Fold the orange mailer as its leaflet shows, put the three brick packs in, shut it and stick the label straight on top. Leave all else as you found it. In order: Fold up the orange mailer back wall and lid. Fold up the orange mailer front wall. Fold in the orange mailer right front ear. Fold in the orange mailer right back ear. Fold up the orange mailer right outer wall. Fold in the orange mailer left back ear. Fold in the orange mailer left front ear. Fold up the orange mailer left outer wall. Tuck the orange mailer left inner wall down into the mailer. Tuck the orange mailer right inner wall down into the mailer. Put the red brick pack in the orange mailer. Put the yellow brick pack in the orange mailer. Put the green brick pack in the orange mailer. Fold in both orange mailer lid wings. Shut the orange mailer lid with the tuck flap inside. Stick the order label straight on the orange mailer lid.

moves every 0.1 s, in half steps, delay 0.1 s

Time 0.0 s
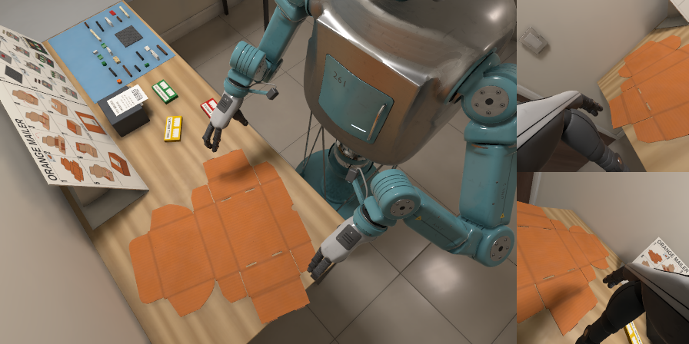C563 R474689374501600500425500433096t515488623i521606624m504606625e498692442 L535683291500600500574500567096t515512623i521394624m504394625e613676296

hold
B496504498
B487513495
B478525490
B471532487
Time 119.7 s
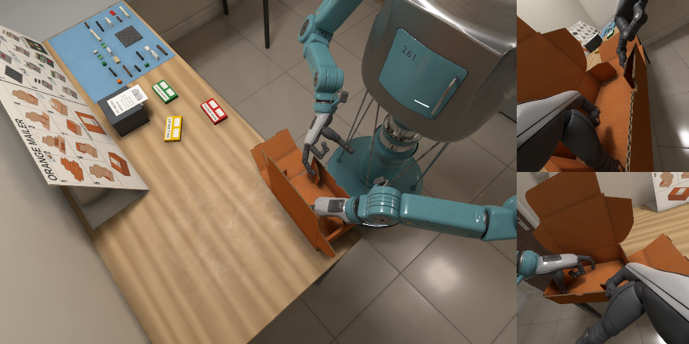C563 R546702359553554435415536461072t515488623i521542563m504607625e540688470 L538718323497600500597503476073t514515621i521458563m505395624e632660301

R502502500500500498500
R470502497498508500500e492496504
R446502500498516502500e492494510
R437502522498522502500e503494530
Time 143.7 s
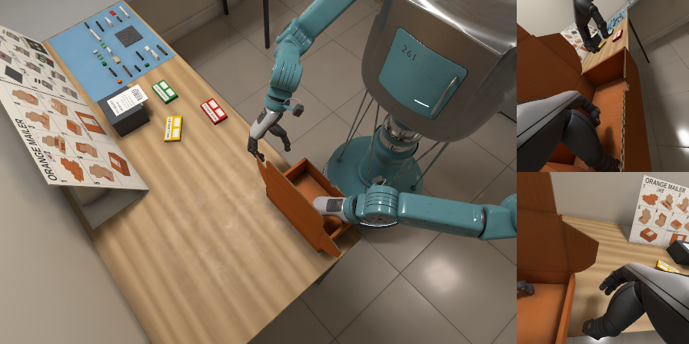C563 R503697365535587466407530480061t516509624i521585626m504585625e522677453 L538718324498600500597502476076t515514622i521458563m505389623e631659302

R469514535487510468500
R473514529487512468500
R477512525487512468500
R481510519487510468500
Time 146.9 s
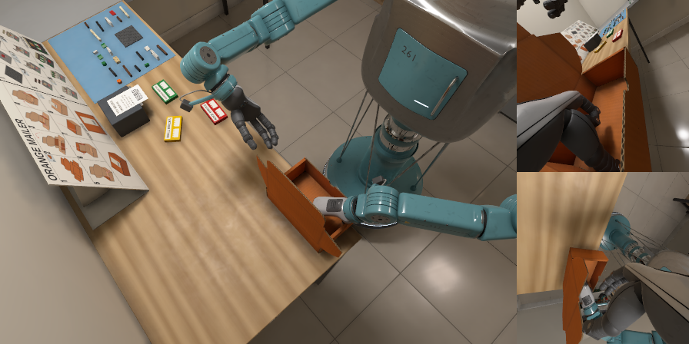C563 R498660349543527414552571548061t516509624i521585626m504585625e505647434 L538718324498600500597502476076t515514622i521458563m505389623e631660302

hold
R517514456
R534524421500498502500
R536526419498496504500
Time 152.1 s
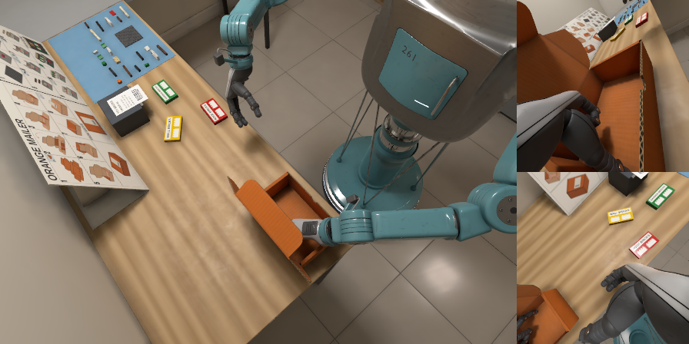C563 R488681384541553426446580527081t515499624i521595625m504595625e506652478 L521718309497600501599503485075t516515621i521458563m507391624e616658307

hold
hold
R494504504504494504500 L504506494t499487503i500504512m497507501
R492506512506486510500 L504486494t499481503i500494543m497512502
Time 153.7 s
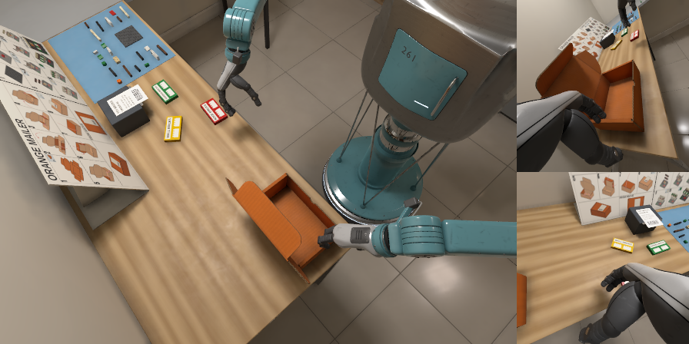C563 R483686397543579457414551509081t515499624i521595625m504595625e507646484 L548693297500600500597500478060t515490624i521416626m504415625e643646293

R493506518510482514500 L543490483498520508500
R493506518508482514500 L541490483498522510500
R495506518508482514500 L541490483496522510500
R495506518508482514500 L539488483496520510500
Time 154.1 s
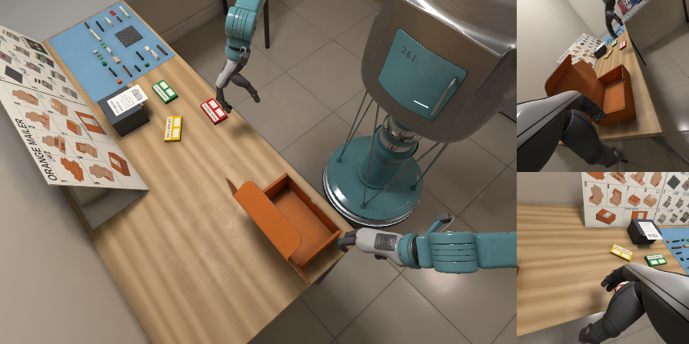C563 R482687401540586467409543501081t515499624i521595625m504595625e507645486 L556691293493600498593506465060t515491624i521416626m504415625e650645292

R495506518508480514500 L539490483498520508500e534486499
R495508518508480514500 L536490485498522508500
R495508518508482514500 L534490485496522510500
R495508518510482514500 L534492485496520510500
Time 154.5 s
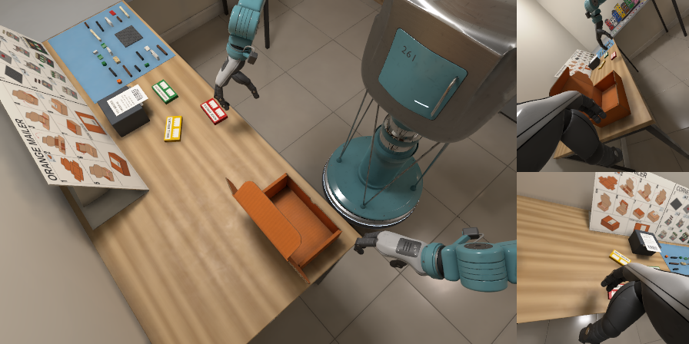C563 R480689405534591477406533489081t515499624i521595625m504595625e508644489 L564688290486599497586511450060t515491624i521416626m504415625e658642292

R495506518510482514500 L532492485498520508500
R495506518508482514500 L530492485498520508500
R495508518508482514500 L528492487498522510500
R495508518508482514500 L526492489496522510500
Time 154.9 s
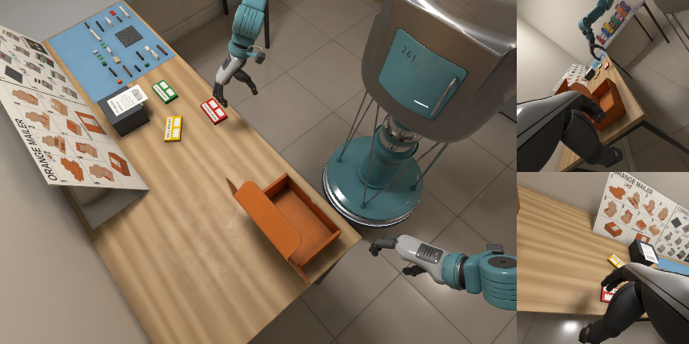C563 R479691410525596488405522477081t515499624i521595625m504595625e509642492 L571686287477597498575516436060t515491624i521416626m504415625e665642293

R495506518508482514500 L524494489496520508500
R495506518508482514500 L524494491498520508500
R495506518508482516500 L522494491498520510500
R497508518508482514500 L518496493496520510500
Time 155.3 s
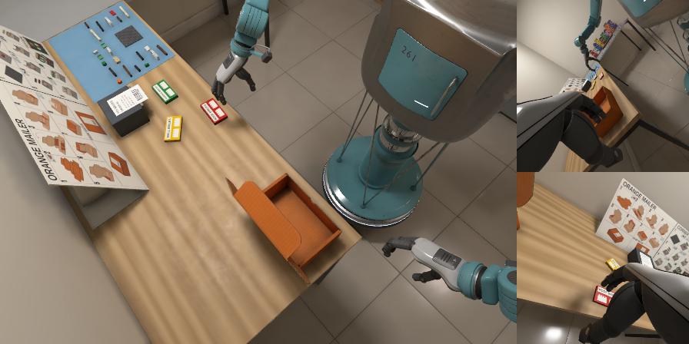C563 R478692413517598496407515467081t515499624i521595625m504595625e510640495 L576685285471596499565519426060t515491624i521416626m504415625e667641293

R495508518508482514500 L516496492496522508500
R495506518508482514500 L514496492496522508500
R495506518510482514500 L510496494498520510500
R495508518510482514500 L508500496498520510500
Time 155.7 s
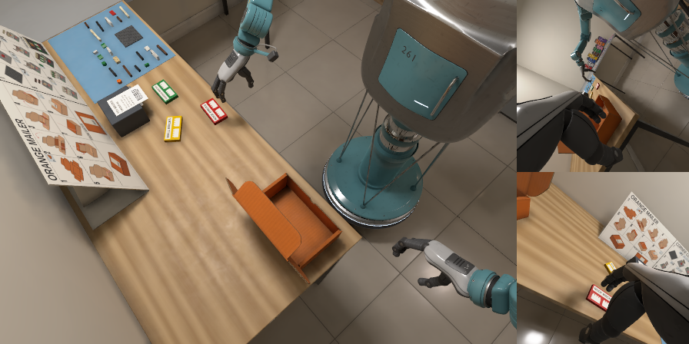C563 R476694418505600504412506454081t515499624i521595625m504595625e512638499 L579684283464593502549521415060t515491624i521416626m504415625e667642294

R497508518508480514500 L506500496496520510500
R497508518506482514500 L504500496496520508500
R498504512504490508500
L500500500500504502500
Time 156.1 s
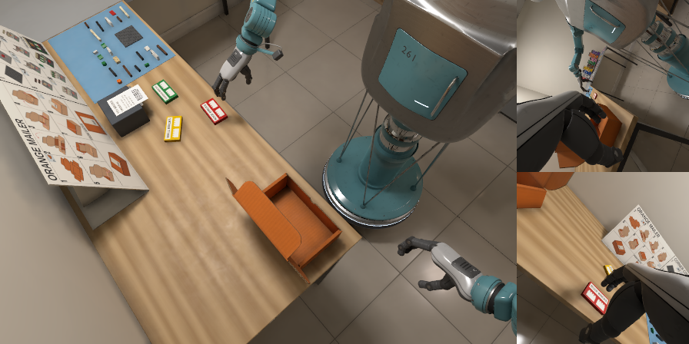C563 R475695422495599509417500444081t515499624i521595625m504595625e514635502 L580684283459591505536521409060t515491624i521416626m504415625e665643294

hold
R500500500500500500500
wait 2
R502500502 L502500502
R502498502 L504498504
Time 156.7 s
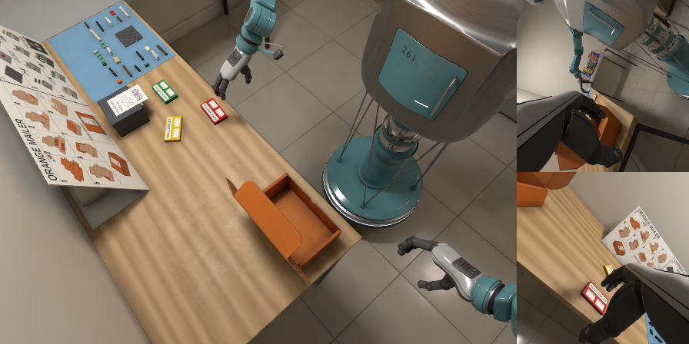C563 R475695422495599509418501443081t515499624i521595625m504595625e514635502 L580684283458591505536522409060t515491624i521416626m504415625e665643294

R502498502
hold
hold
hold
B506497500
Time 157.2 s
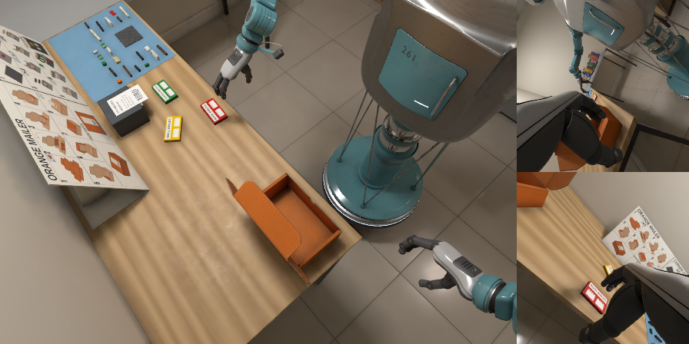C563 R475695422495599509418501443081t515499624i521595625m504595625e514635503 L580683283459591505536522409060t515491624i521416626m504415625e665643294

B517491500
B530484500
B537480500
B536480500
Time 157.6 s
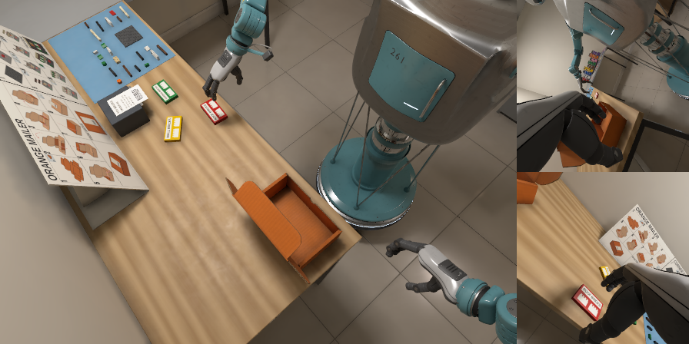C563 R463695420495599509418501443081t515499624i521595625m504595625e501635500 L567683281459591505536522409060t515491624i521416626m504415625e653643291

B527485500
L504498500 B512493500
hold
hold
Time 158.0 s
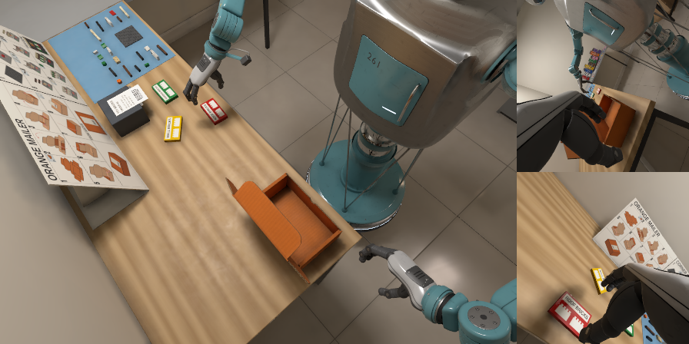C563 R454695418495599509418501443081t515499624i521595625m504595625e493635499 L559683279459591505536522409060t515491624i521416626m504415625e644643290

hold
hold
hold
hold
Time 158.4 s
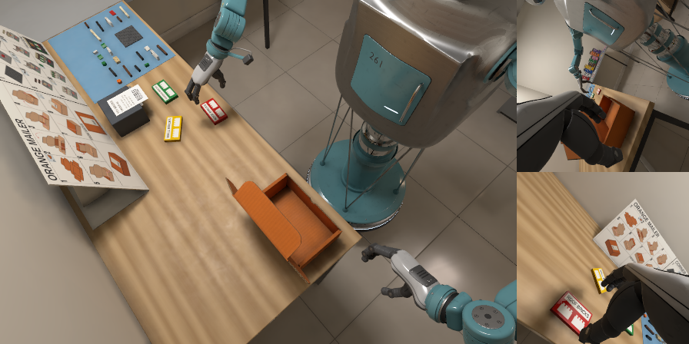C563 R455695418495599509418501443081t515499624i521595625m504595625e494635499 L560683279459591505536522409060t515491624i521416626m504415625e645643290

hold
hold
R498546500t500505500i500494500m500495500
R496588500
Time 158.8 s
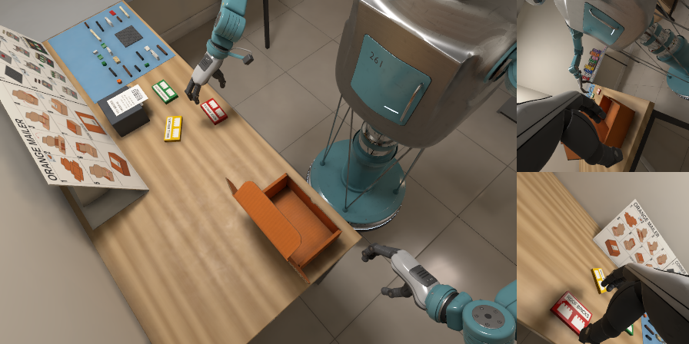C563 R455698418494599509418501443079t515500624i521593625m504594625e493636498 L560683279458591505536522409060t515491624i521416626m504415625e645643290

R498594500500498500500t500505500i500495500m500495500
R498574500t500505500i500495500m500495500
R500556500t500505500i500494500m500495500
R500540500t500505500i500495500m500495500
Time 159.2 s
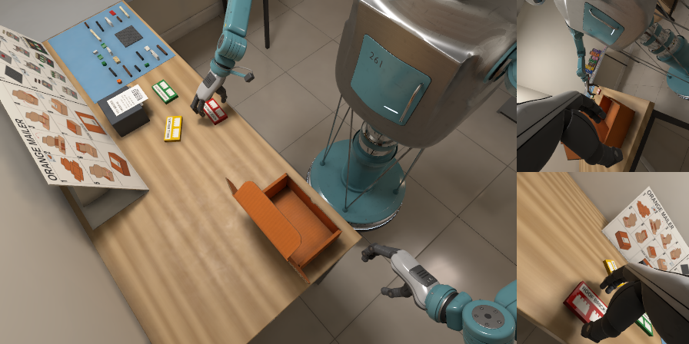C563 R454714418495599509418501443067t515506624i521587625m504588625e494643496 L560683280459591505536522409060t515491624i521416626m504415625e645643290

R500520500t500505500i500495500m500495500
R500506500t500505500i500495500m500495500
Rt500504500i500495500m500495500
Rt500504500i500495500m500495500
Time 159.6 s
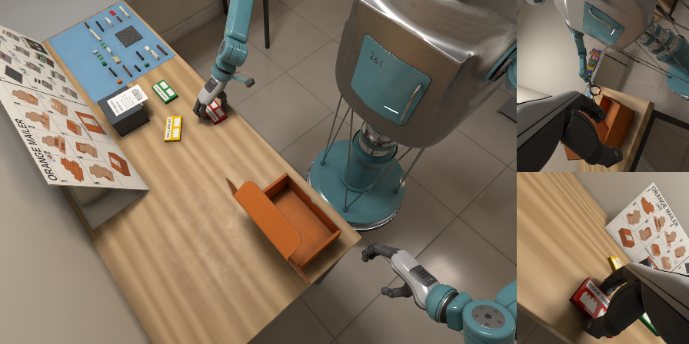C563 R454718418494599509418501443053t515512624i521579625m505581625e494645495 L560683279459591505536522409060t515491624i521416626m504415625e645643290

Rt500504500i500495500m500495500
Rt500499500i499500500m500495500
Rt499500500i500499500m499500500
Rt500506500i500497500m500499500
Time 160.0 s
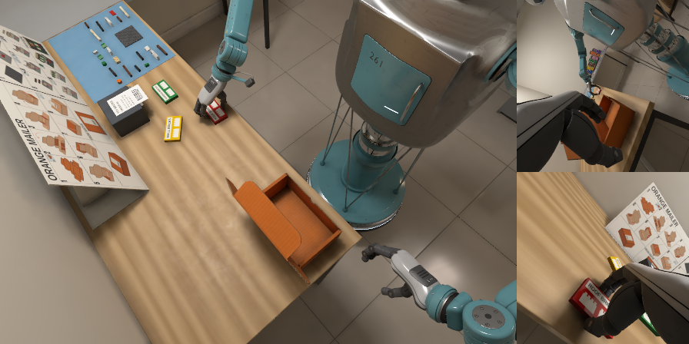C563 R454718418494599509418501443050t515512624i521578625m504577626e494645495 L560683279459591505536522409060t515491624i521416626m504415625e645643290

Rt501512499i500493499m500498499
Rt501515498i500491499m500496499
hold
Rt501514498i500490499m500494499
R500494500
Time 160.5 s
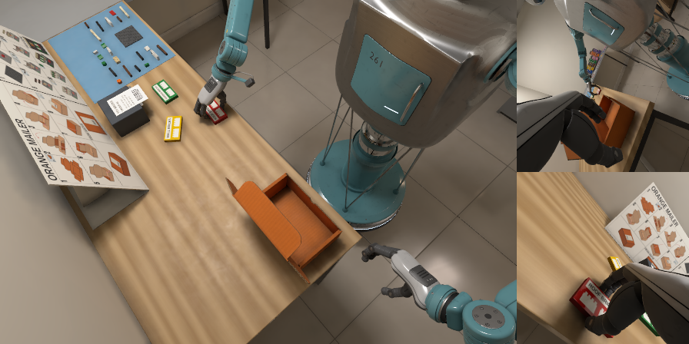C563 R454718418494599509418501443047t515515624i521577625m504577625e494645495 L560683279459591505536522409060t515491624i521416626m504415625e645643290

R500466500
R500438498500496500500
R502442496500486500500
R504464492500476500500
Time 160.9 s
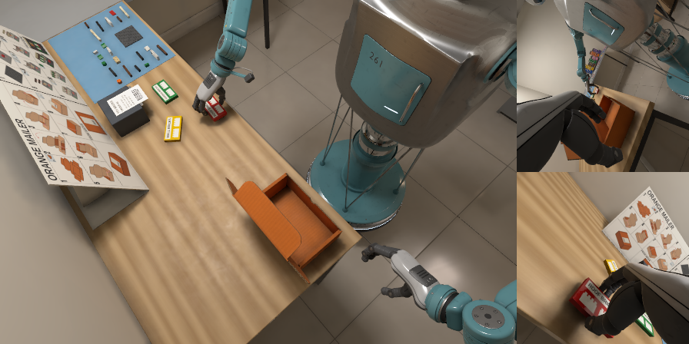C563 R454711418494599509419500442047t515515624i521576626m504577625e494642497 L560683279459591505536522409060t515491624i521416626m504415625e645643290

R508476486500472500500
R513480478498470500500
R517480470498470500500
R521482467500470500500
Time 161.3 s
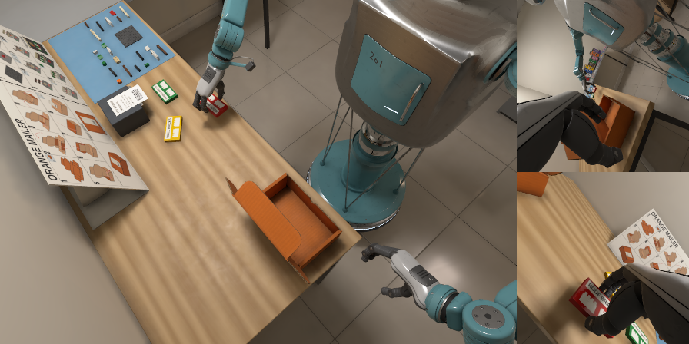C563 R456704414492599507434500425047t515515624i521576626m504577625e494638498 L560683279459591505536522409060t515491624i521416626m504415625e645643290

R525484459500470500500
R529486453500470500500
R532486449500470500500
R534486445500470498500
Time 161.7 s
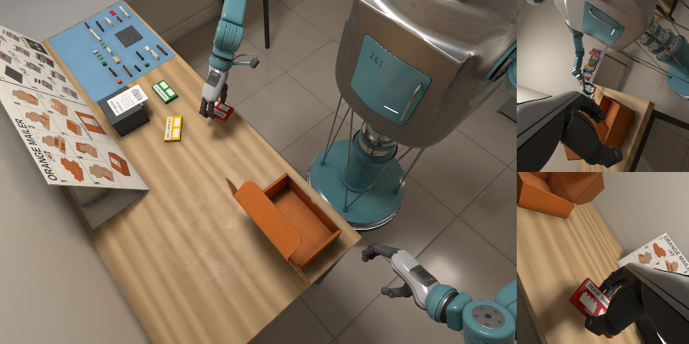C563 R462700405491599505452500412047t515515624i521576626m504577625e491641494 L560683279459591505536522409060t515491624i521416626m504415625e645643290

R536488441500470498500
R538490439500470500500e481518457
R538492435500470500500e481518451
R540492433500470500500e482522445
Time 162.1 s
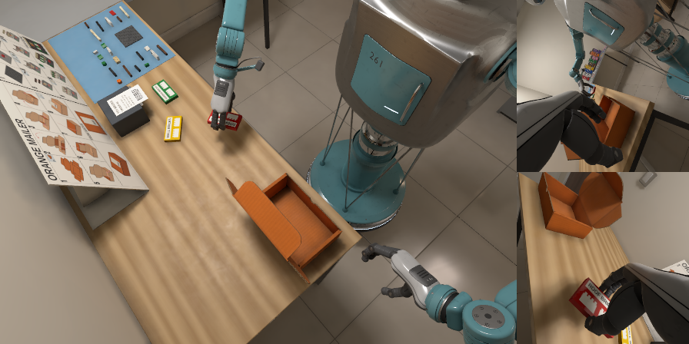C563 R470698392490599503473500404047t515515624i521576626m504577625e488645485 L560683280459591505536522409060t515491624i521416626m504415625e645643290

R542492431498470500500e486526442
R542494429498472500500e486522438
R540494429500472500500
R544496429500470500500
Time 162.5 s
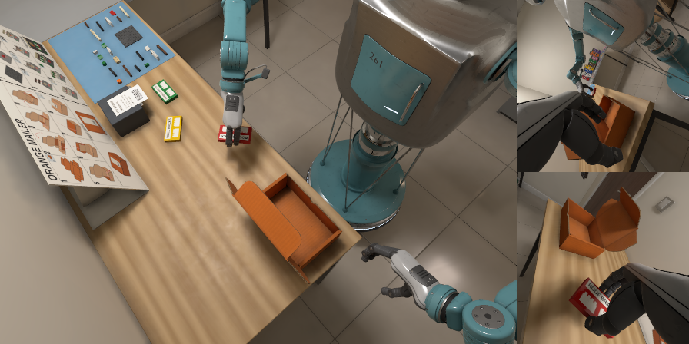C563 R478697379490599501492500400047t515515624i521576626m504577625e485649475 L560683279459591505536522409060t515491624i521416626m504415625e645643290

R542496429500470500500
R542498429500470500500
R542498431500470500500
R542498431498470500500
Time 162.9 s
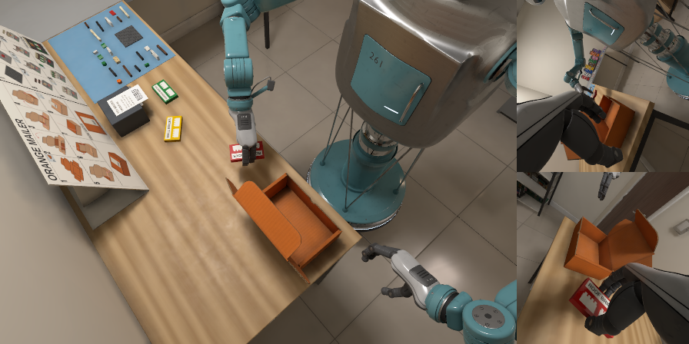C563 R488696362490599499517501402047t515515624i521576626m504577625e484653455 L560683279459591505536522409060t515491624i521416626m504415625e645643290

R544500425498470500500
R548500417500470500500
R553498412500470500500
R555500410500470500500
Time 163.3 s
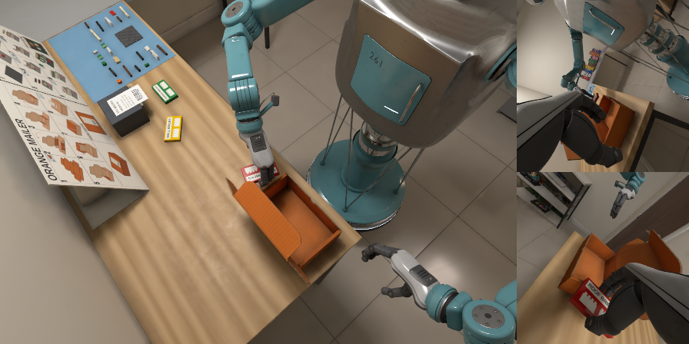C563 R498696345491599496539500408047t515515624i521576626m504577625e486654436 L560683280459591505536521409060t515491624i521416626m504415625e645643290

R553500412498472500500
R548500417498472500500
R542506431498476500500
R534516445500482500500
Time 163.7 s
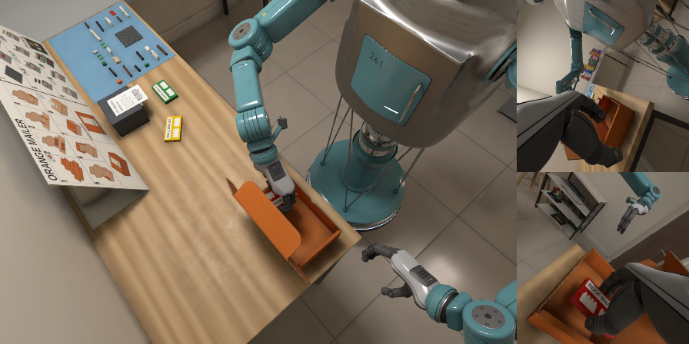C563 R508696329492600494556500417047t515515624i521576626m504577625e492653421 L560683279459591505536522409060t515491624i521416626m504415625e645643290

R525548459500490500500
R519574469
R511580482e531524483
R504568494
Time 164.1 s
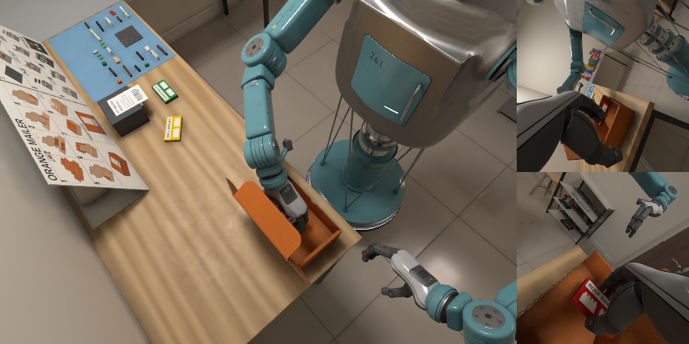C563 R514705319493600494563500422047t515515624i521576626m504577625e500655410 L560683279459591505536522409060t515491624i521416626m504415625e645643290

R500548500
R500528502
R500512500
R500504500
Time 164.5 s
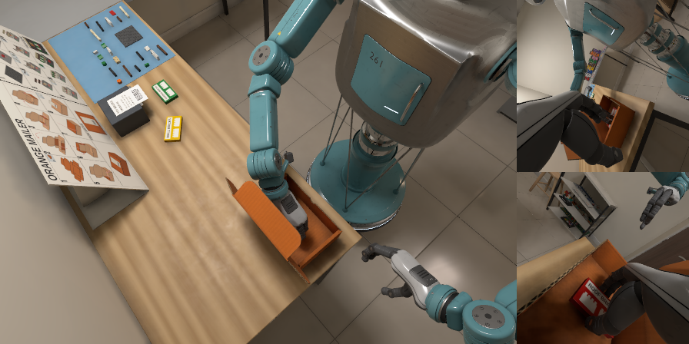C563 R515716318492600494563500422047t515515624i521576626m504577625e504659408 L560683279459591505536522409060t515491624i521416626m504415625e645643290

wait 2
Rt500507499i499495499m500497499
Rt499500500i500499500m500499500
Rt500499500i500501500m500501500
Rt500499500i500502500m500502500
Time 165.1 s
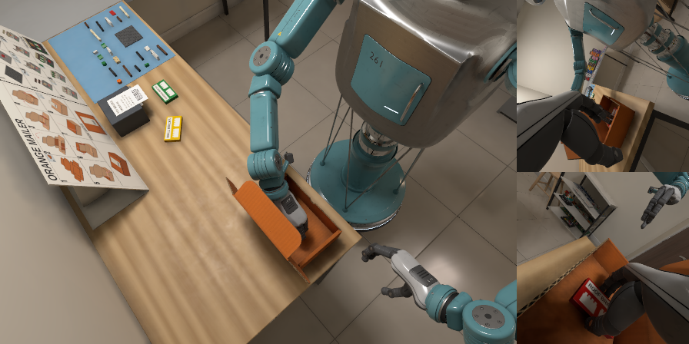C563 R515717318492599494563500422049t515513624i521576626m504577625e504659408 L560683279459591505536522409060t515491624i521416626m504415625e645643290

Rt500499500i500503500m500503500
Rt500498500i500503500m500503500
Rt500493500i500509500m500508500
Rt500488500i500513500m500513500
Rt500488500i500513500m500513500
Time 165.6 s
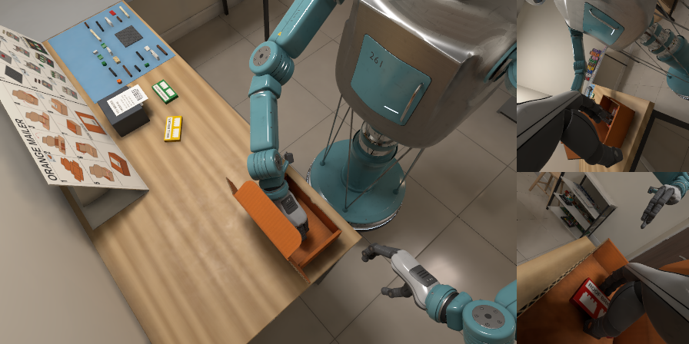C563 R515717318492599493563500422066t515506624i521587626m504587626e504659408 L560683279459591505536522409060t515491624i521416626m504415625e645643290

Rt500493500
hold
hold
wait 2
R500482500
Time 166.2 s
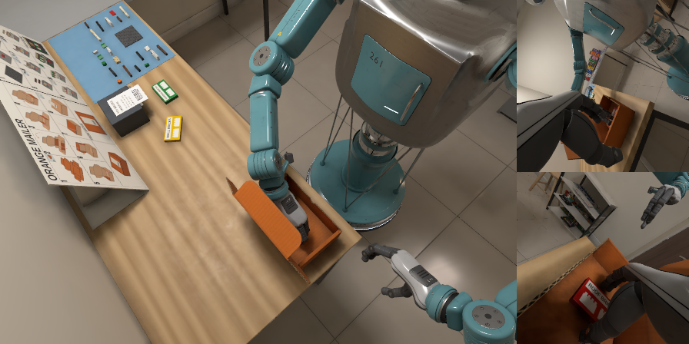C563 R515717318492599494563500422081t515498624i521595626m504595626e504659408 L560683279459591505536522409060t515491624i521416626m504415625e645643290

R498448502
R492420510500502500500
R485408526500504500500
R477424541500514500500
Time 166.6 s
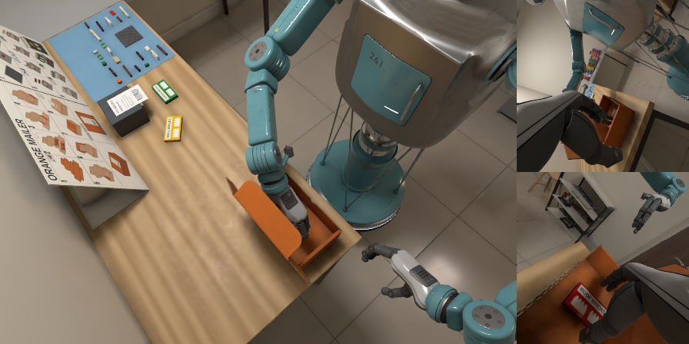C563 R514705320492599493562500422081t515498624i521595626m504595626e498654412 L560683279458591505536522409060t515491624i521416626m504415625e645643290

R470460555500526500500e452488565
R464486567502534500500
R458496579502536500500
R453498585500536498500
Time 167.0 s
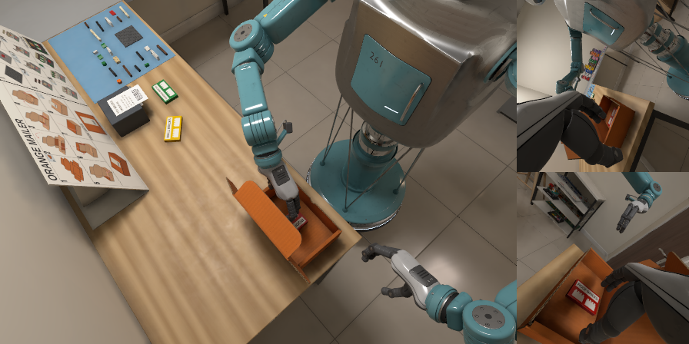C563 R508696330491599495548500412081t515498624i521595626m504595626e490653423 L560683279458591505536522409060t515491624i521416626m504415625e645643290

R449498587500536498500
R449498585500536500500
R450500579502536500500
R448500568502536500500
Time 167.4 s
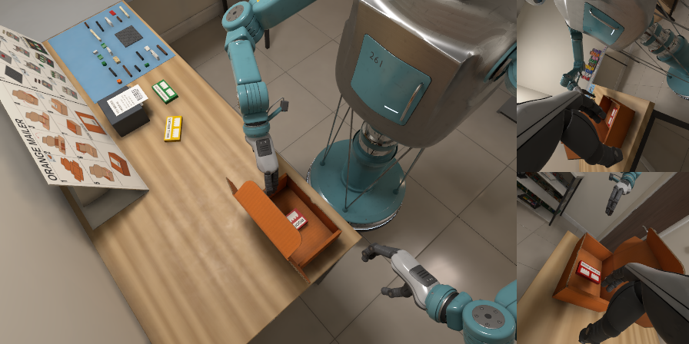C563 R496696351490599497520499402081t515498624i521595626m504595626e484654448 L560683280458591505536522409060t515491624i521416626m504415625e645643290

R448500560502536500500
R450500555500536500500
R450500553500536500500
R450500551500536500500
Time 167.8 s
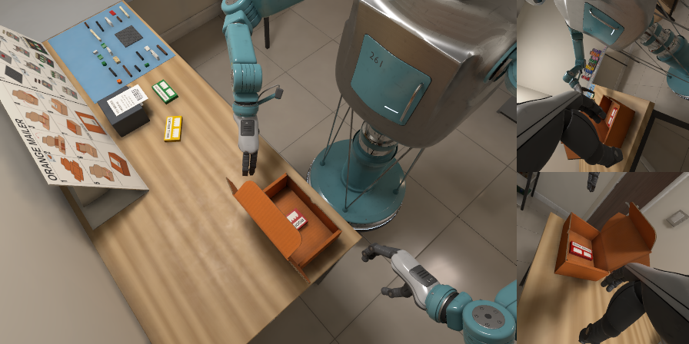C563 R485696364490599500493500400081t515498624i521595626m504595626e484653461 L560683279458591505536522409060t515491624i521416626m504415625e645643290

R449500548500536500500
R449502548502536500500
R449502546502536500500e501486534
R449500544500538500500
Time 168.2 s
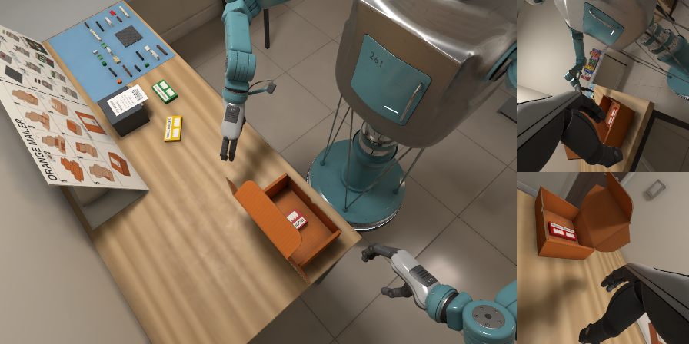C563 R474696375491599504466500406081t515498624i521595626m504595626e485651469 L560683279458591505536522409060t515491624i521416626m504415625e645643290

R449498542500538500500
R449500542500536500500
R447502540500536500500
R445502538502536502500
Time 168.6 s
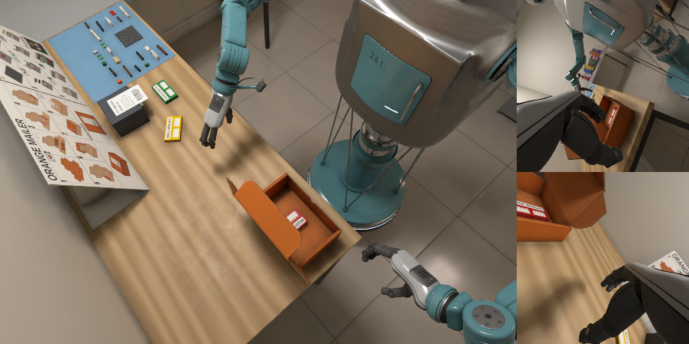C563 R464696383492600506444500417081t515498624i521595626m504595626e485650473 L560683279458591505536522409060t515491624i521416626m504415625e645643290

R445502536502536502500
R447502532500536500500
R445502530500536500500
R445502528500536500500
